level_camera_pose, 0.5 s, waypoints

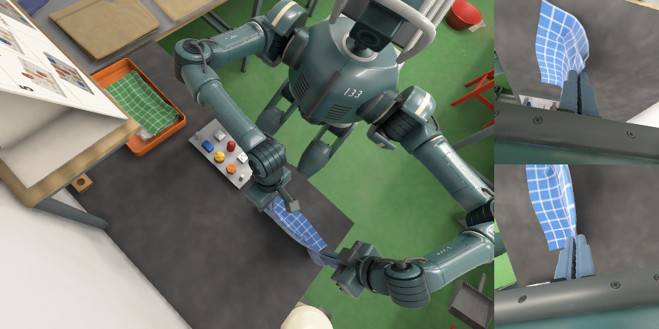R 166 651 142, 25 94 -24, -69 0 -72, 2. L 311 649 10, -25 94 23, -69 0 -73, 2. Base. Camera 800, 15 92 36, 99 -16 0
R541663286525594476431500428002 L578662252475594523431500427002 B500500500

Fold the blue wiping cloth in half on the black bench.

R533675277525594476431500428004 L570674244474594523432499427003
